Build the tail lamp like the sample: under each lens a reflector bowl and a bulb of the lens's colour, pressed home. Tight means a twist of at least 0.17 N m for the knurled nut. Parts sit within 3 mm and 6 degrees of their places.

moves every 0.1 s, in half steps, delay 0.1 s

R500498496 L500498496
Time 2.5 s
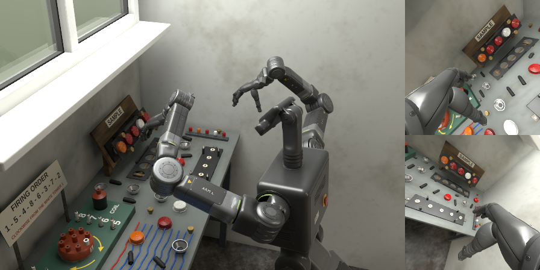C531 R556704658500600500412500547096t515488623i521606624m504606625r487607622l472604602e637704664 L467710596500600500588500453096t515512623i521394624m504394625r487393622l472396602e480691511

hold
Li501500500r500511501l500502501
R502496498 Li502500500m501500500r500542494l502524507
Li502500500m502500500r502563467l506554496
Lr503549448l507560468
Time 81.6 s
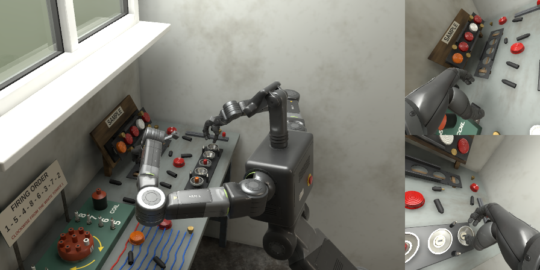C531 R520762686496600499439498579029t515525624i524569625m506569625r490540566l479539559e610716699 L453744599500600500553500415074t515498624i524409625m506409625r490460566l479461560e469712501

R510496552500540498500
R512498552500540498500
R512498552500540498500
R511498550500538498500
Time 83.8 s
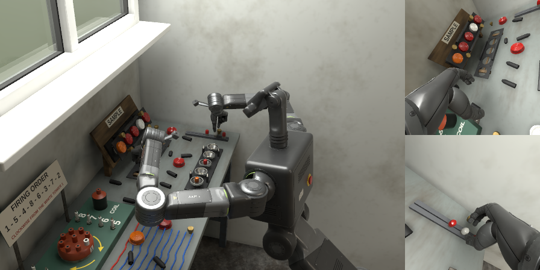C531 R527766721500600500526500597029t515525624i524569625m506569625r490540566l479539559e599717700 L453744599500600500553500415074t515498624i524409625m506409625r490460566l479461560e469713501

hold
hold
hold
R500506498506500500500t500504500i500496500m500495500
R500518496510500498500
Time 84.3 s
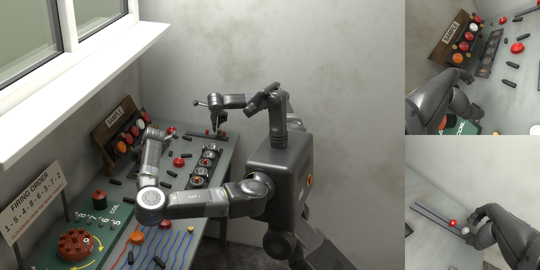C531 R526766721500600500526500597028t515525624i524568625m506569625r490540566l479539559e599717700 L453744599500600500553500415074t515498624i524409625m506409625r490460566l479461560e469713501

R500526496510500498500i500496500m500495500
R502526496506500498500t500503500i500496500m500495500
R502518498t500503500i500496500m500495500
R500510498t500503500i500496500m500495500
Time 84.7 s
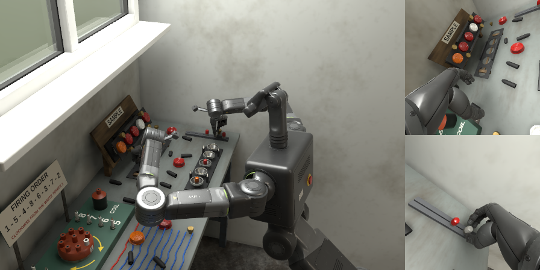C531 R526771721502600505526494596017t515530624i524563625m506562625r490540566l479539559e598719700 L453744599500600500553500415074t515498624i524409625m506409625r490460566l479461560e469713501

Rt500503500i500495500m500495500
Rt500499500i500495500m501500500
R502498498t500503500i499499500m500498499
Rt501512496i498496498m500494497r500500498l500500499
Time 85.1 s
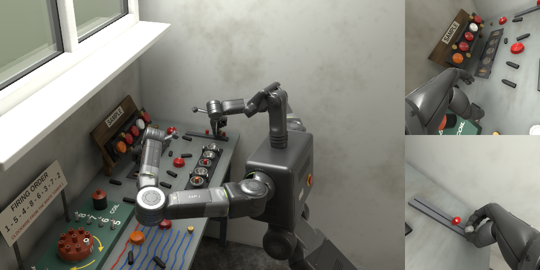C531 R526772721501600506526494596013t515530624i524559626m506559626r491540566l479539559e598719700 L453744599500600500553500415074t515498624i524409625m506409625r490460566l479461560e469713501

Rt502518494i498494497m499492496r500500497l500500497
Rt502516495i499493497l501500497
Ri499491497m500491496r500500497
Rr500500497l501501498
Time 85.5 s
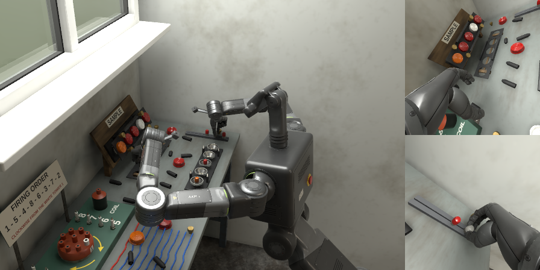C531 R526772721502600505526494596010t515533624i524559625m506558625r491540563l479539556e598719700 L453744599500600500553500415074t515498624i524409625m506409625r490460566l479461560e469713501

Rt501515495m500492497l500500498
Rr499500497l500500498
Rl500500498
R500490498r500501497l500501498
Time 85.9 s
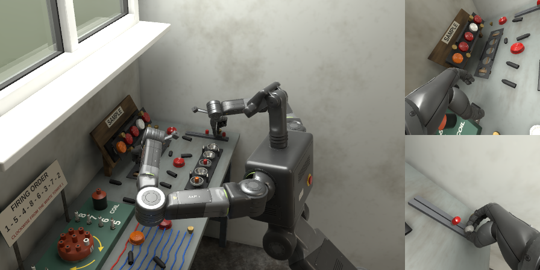C531 R526772721502600506526494596010t515533624i524559625m506557625r490540560l479540554e598719700 L453744599500600500553500415074t515498624i524409625m506409625r490460566l479461560e469713501

R500480498
R500466496500494500500
R500456492500482500500r499501498l500501499e516480500
R498452484500472500500
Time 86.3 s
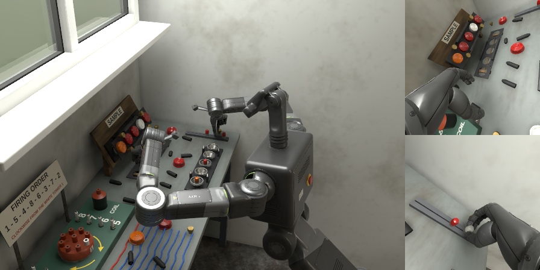C531 R526768721502600505523494597010t515533624i524559625m506557625r490541558l479541552e599718700 L453744599500600500553500415074t515498624i524409625m506409625r490460566l479461560e469713501

R497456474500464500500
R495464464498462500500r500502499l500501499
R495470458498460500500
R493478454498462500500
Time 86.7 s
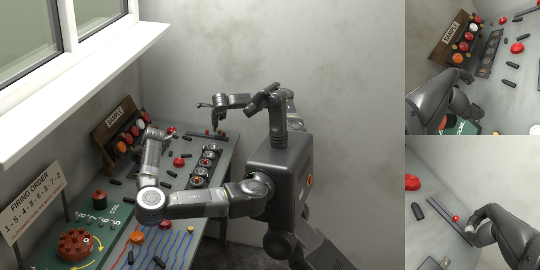C531 R525760715500600505498495600010t515533624i524559625m506557625r490543556l478542551e604715700 L453744599500600500553500415074t515498624i524409625m506409625r490460566l479461560e469713501

R491484450498462500500t501517494
R491488450498462500500m499492496
R493490450500462500500i498491497
R493494450500462500500t501517494
